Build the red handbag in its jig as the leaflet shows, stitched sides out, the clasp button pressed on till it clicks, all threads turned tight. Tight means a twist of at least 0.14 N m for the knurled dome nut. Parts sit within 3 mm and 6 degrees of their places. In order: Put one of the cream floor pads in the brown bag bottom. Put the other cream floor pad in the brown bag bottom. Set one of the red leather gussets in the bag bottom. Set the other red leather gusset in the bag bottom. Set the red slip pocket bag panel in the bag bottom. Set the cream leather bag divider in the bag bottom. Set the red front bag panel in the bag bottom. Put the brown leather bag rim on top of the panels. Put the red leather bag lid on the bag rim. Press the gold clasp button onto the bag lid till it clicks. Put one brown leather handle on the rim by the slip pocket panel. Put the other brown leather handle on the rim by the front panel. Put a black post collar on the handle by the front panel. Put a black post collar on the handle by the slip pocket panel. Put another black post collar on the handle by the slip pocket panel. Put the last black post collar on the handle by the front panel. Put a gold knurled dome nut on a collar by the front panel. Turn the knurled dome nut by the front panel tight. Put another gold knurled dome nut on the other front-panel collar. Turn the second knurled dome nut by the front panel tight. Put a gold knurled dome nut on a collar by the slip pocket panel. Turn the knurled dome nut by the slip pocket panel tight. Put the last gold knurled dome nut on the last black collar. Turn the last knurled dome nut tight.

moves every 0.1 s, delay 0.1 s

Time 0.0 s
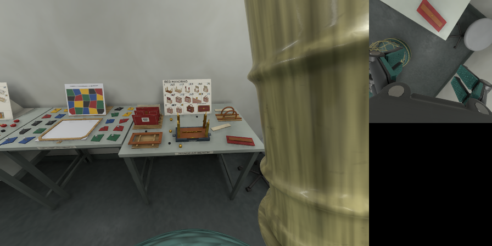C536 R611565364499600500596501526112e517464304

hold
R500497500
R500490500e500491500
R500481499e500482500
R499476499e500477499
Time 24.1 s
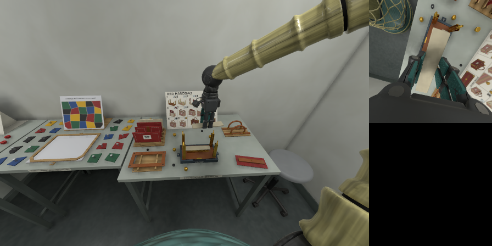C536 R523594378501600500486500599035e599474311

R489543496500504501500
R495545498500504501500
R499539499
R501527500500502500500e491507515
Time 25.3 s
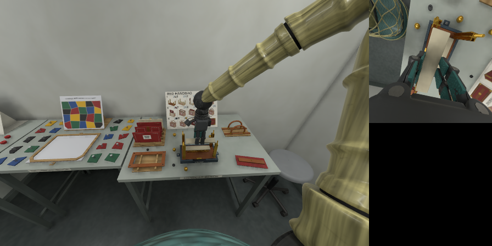C536 R519618376500600499494501600035e588477323

R500509500501500500500
R500515500
R499523500
R499533500
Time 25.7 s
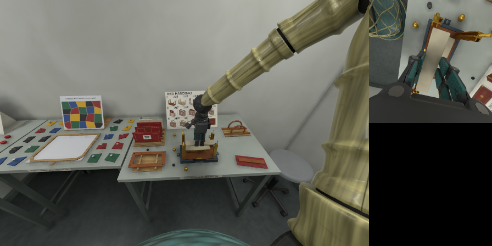C536 R519624376500600500494500600035e583479328

R500539500
R500538500e481516524
R500534500
R500525499
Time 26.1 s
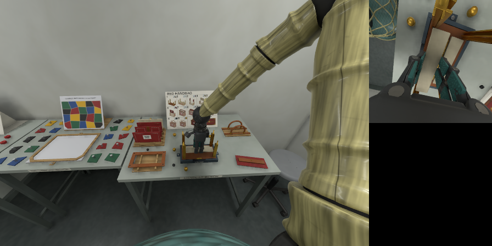C536 R519641376500600500494500600035e575485338

R500516499
R500509499
R500507500
R500504500
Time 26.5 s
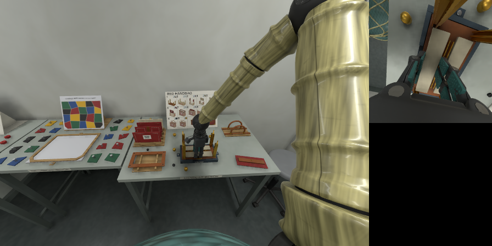C536 R519648376500600500494500600035e571487341

hold
hold
R499501500499500500510
R499501500499500500506
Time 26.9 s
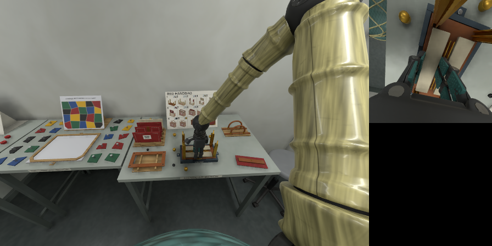C536 R519648376500600500494500600035e570487341

hold
hold
R500499500
R500494500
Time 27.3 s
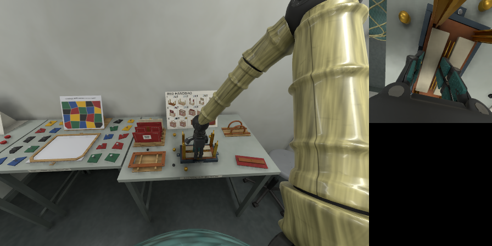C536 R519648376500600500494500600041e570488341

R499492504
R499494511
R499497515
R499499515
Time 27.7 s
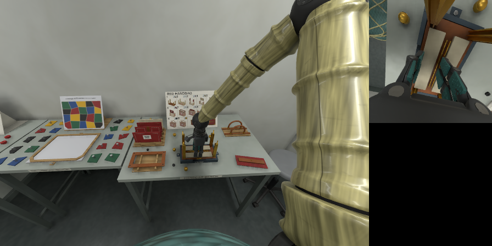C536 R519646379500600500494500600041e574488341

R499499510
hold
hold
R500500500
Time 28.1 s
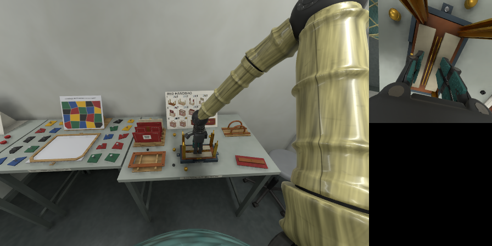C536 R518645383500600499494501600041e575489342

hold
R500500500500500500540
R500499500500500500540
R499499500500500500540
R499500500500500500540
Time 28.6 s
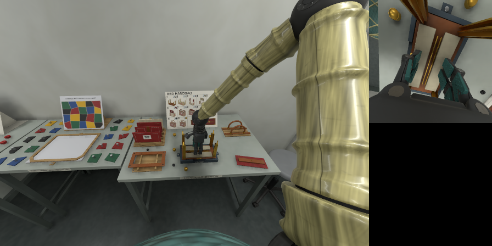C536 R518645383500600499494501600077e575489342

R500500499500500500523
hold
hold
hold
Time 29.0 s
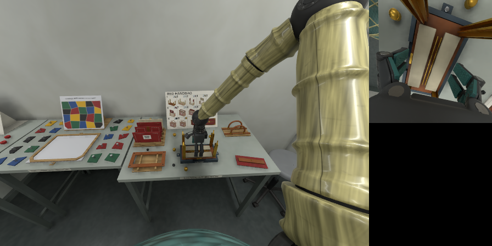C536 R519645383500600499494501600100e575489342

R499503500
R499508500
R500512500
R500512500
R500509500
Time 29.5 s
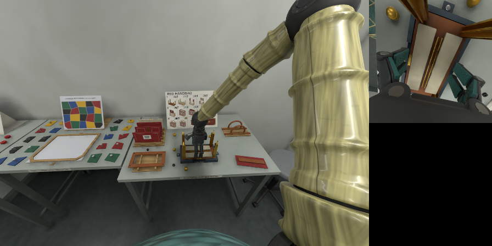C536 R519648383500600499494501600100e573491344

hold
hold
hold
R500500500500500500479
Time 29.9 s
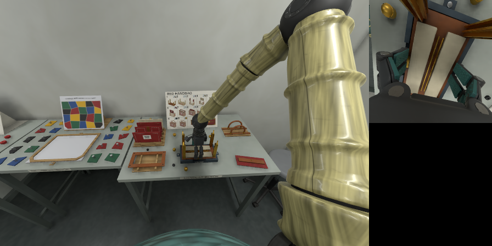C536 R519651383500600499494501600100e571492345

hold
hold
hold
hold
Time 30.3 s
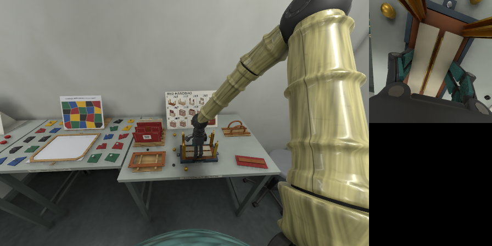C536 R519651383500600500494500600081e571492345

hold
hold
hold
R499500499500500500511
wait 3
R500496500
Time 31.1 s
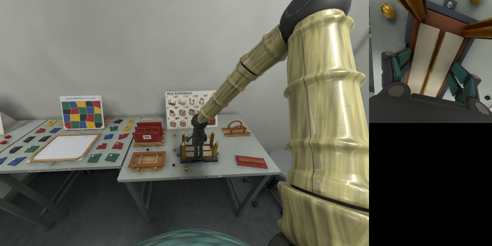C536 R518651383500600500494500600092e571492345

R500489500
R500485500
R500486500e509494493
R499490500e507497495
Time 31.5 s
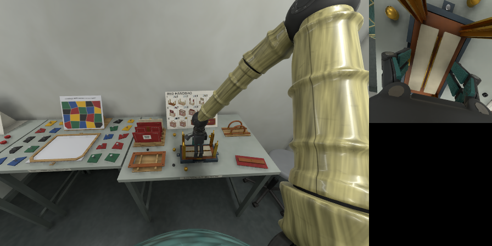C536 R519646383500600500494500600092e574489342

Re503499498
R500499500
hold
hold
R499490500500500500460
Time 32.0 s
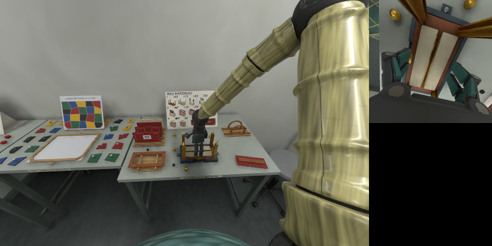C536 R519645383500600500494500600092e575489342

R499479500500500500460
R500465499500500500460
R500456499500500500460e522484476
R498450501e522484474
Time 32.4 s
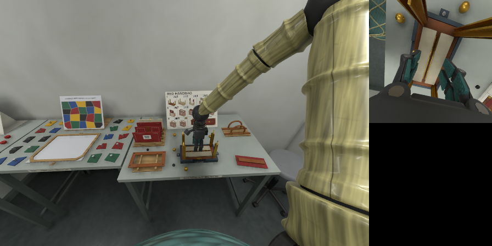C536 R518633383500600500494500600047e582483334

R494450502e517486475
R484456506e505489484
R472464510e491493496
R461478514499500499500e476498508
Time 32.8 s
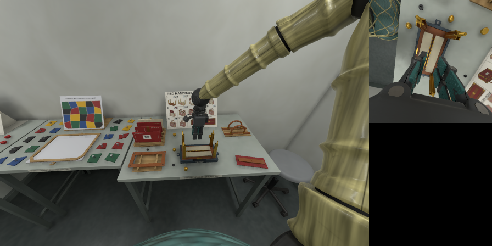C536 R515615384499600500494500600028e586479327

R453490516e466504517
R450496517499500500500
R450497518
R451498518
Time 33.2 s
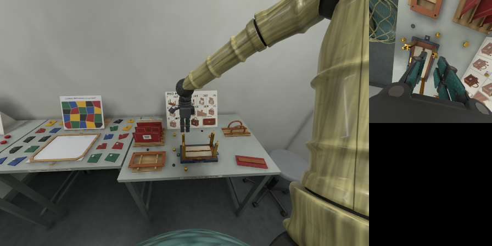C536 R494608391501600498494502600028e569480334

R450499517499500501500
R450499517
R451499518
R451499517
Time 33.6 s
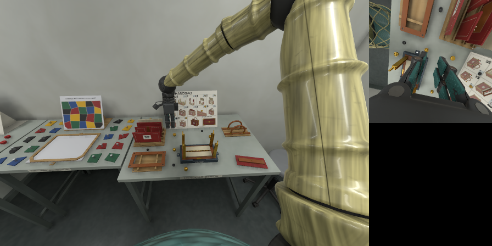C536 R475608398500600497494503600028e556484340

R450499517500500500500
R450499517e463520515
R450499518500500501500e464521514
R452499518500500501500e462521512
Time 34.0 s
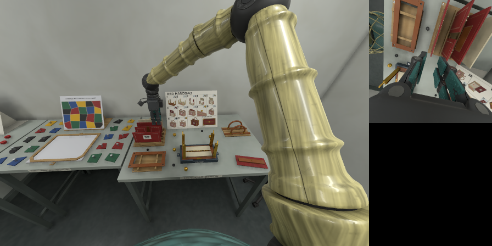C536 R451607407501600496494504600028e534494348

R452499517
R453505517500500500500
R456512515
R468522511500500501500
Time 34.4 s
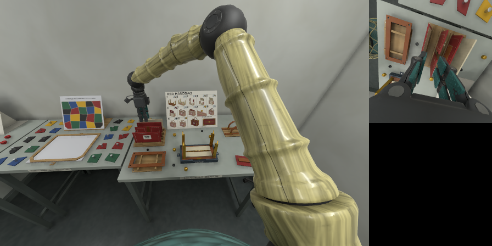C536 R432608414501600495494505600028e521502351

R482527507
R493522504
R498514501
hold
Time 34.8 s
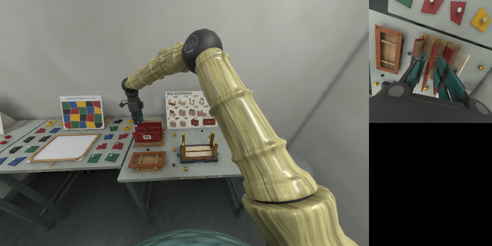C536 R422617417500600495494505600028e511512354

hold
hold
hold
R500507500
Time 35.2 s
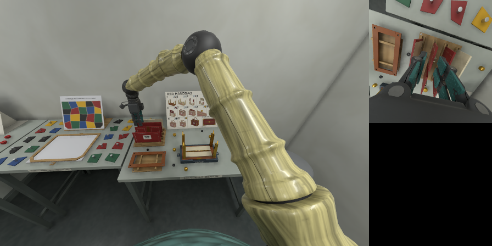C536 R422619417500600495494505600028e511512355

R500515500
R500520499
R501520499
R501516499
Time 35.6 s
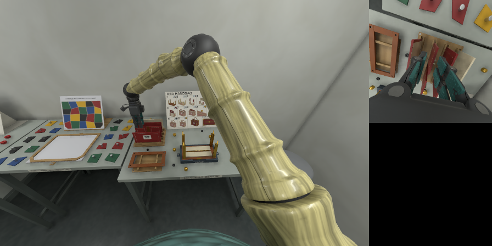C536 R422625417500600495493505600028e510515356

R500509500
R500506499
R500506499499500499500
hold
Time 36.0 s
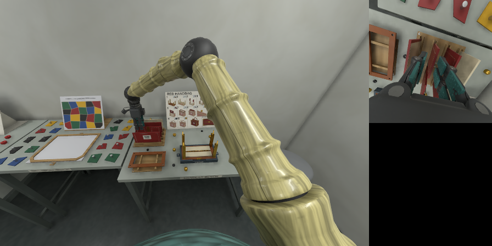C536 R422628417500600496494504600028e509516357

hold
hold
hold
R501503500501500500500
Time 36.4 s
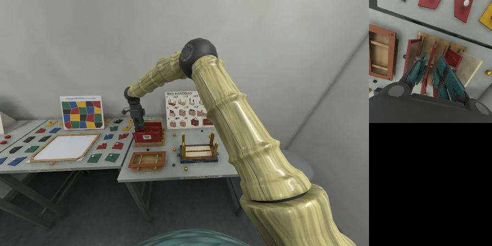C536 R423629417500600495494505600026e509516356

R501503500503500500500
R501503499504500500500
R501503499504500500500
R501503500503500500500e502498499
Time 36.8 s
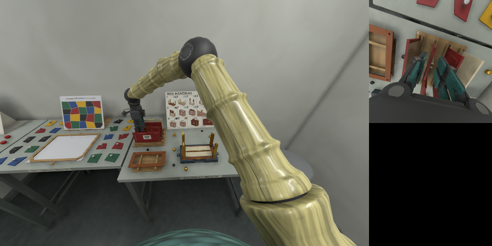C536 R423630417500600498494502600028e509515356

R501503500502500500500
hold
hold
hold
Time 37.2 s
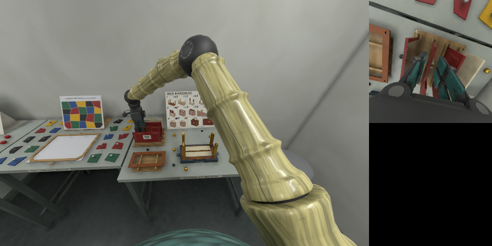C536 R423631417500600502494498600028e509514355

R500500500500500500472
hold
hold
hold
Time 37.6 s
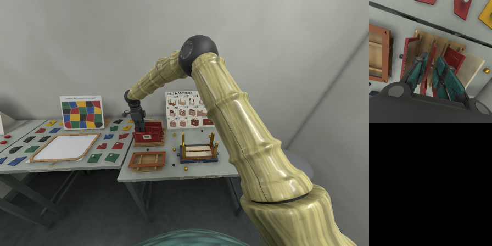C536 R423631417500600502494498600010e509514355

hold
hold
R500495499
R499485499
R499472499500502500500
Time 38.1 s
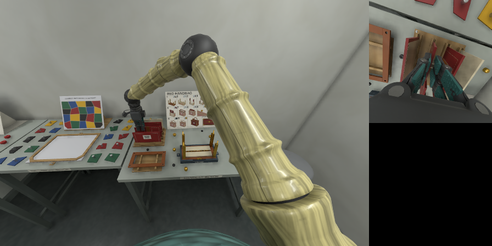C536 R423630416500600502494498600010e509514355

R500460499500506500500
R503452498500512500500
R506449496499516500500
R514452493499518501500
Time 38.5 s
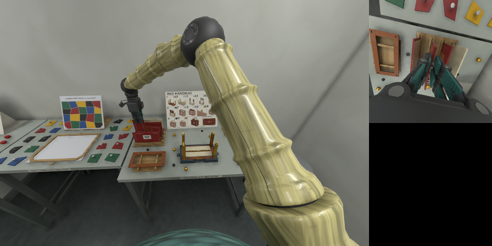C536 R424610416500600502510498599010e512502348

R525458488499519501500
R534465484499519500500e527465478
R540472481499518500500e529466477
R543478479499517500500e530467476
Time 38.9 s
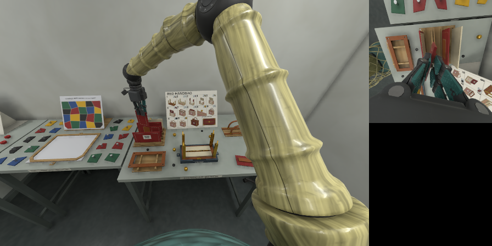C536 R438594409499600502537499593010e522486338

R544480478499517499500e530469474
R544480478499517499500e529471473
R544480478498517500500e528473471
R544480479498517500500e528474470
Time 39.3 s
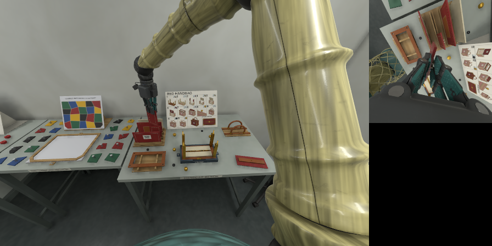C536 R455586401499600501557499582010e533476329

R545480479499517499500e528476469
R545480478499517499500e527477468
R544480478499517500500
R544481479499517499500
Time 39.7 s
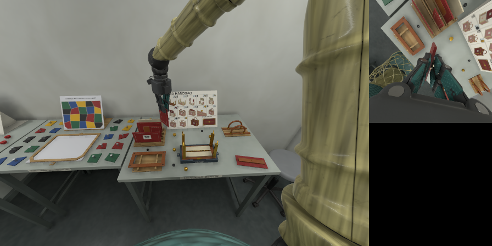C536 R476577391499600501578500562010e548463311

R544483478498518499500
R541491480498519499500
R535504483499519499500
R525521489499519499500
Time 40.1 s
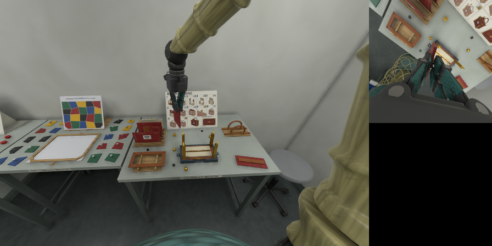C536 R492572383499600500591501541010e555458300

R513538494499519499500
R505545498500518499500
R501542499500515500500
R500531499500510500500
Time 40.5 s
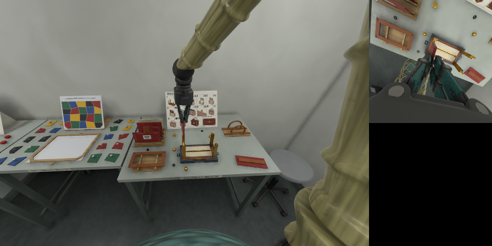C536 R498588380500600499599500514010e549457299

R501519499500506500500
R500510499500503500500
hold
hold
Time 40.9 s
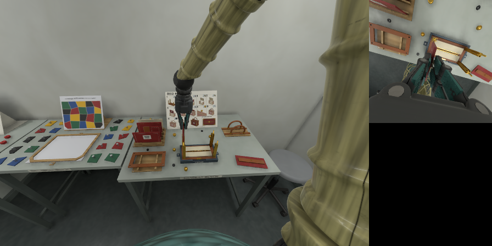C536 R497596380500600499600500506010e544459303

hold
R501503500501501500500
R501507501
R500508500
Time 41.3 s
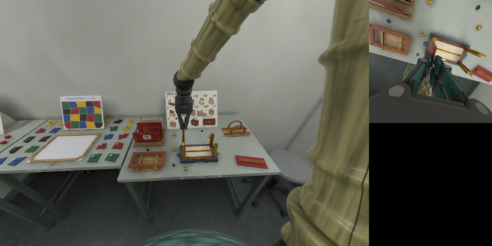C536 R498597380500600500600500505010e543459303

R499510500
R500517500
R500525500e496508515
R500534500e493511520
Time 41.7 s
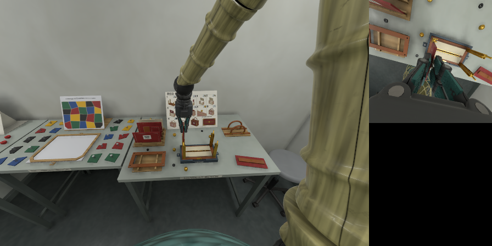C536 R498603381500600500600500505010e541461306

R500539499e489514523
R499537500501500500500
R499533500
R500523499
